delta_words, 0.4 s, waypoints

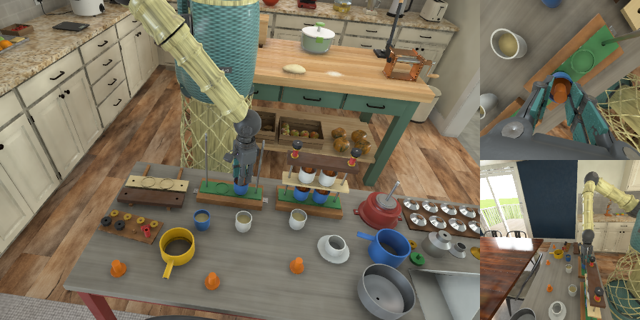R 58 717 730, 0 100 0, -41 0 91, 32. Camera 1674, 5 66 75, 100 -7 0

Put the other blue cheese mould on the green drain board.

R left 6 up 41 near 7 ccw 6
